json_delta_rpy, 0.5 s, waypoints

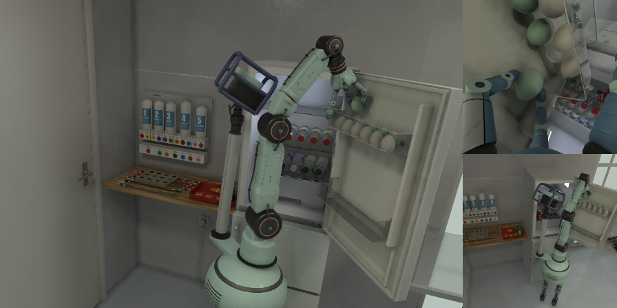R 316 -66 731, 56 -13 -82, -23 92 -30, 97, tips 0 -45 146, 97 56 127, -9 8 147. Base. Camera -793 -940 925, 52 80 -31, 85 -52 7

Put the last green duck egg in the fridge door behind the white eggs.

{"arm": {"position": {"x": 0.3, "y": -0.8, "z": -46.3}, "rotation": {"roll": 3.0, "pitch": 9.9, "yaw": 0.2}, "grip": 0.58, "thumb": {"thumb_x": 0.0, "thumb_y": 9.2, "thumb_z": -1.2}, "index": {"index_x": 0.6, "index_y": 0.2, "index_z": -0.7}, "middle": {"middle_x": 3.4, "middle_y": -10.4, "middle_z": -3.8}}, "base": {"forward": -0.1, "left": 0.0, "turn_left": 0.0}}
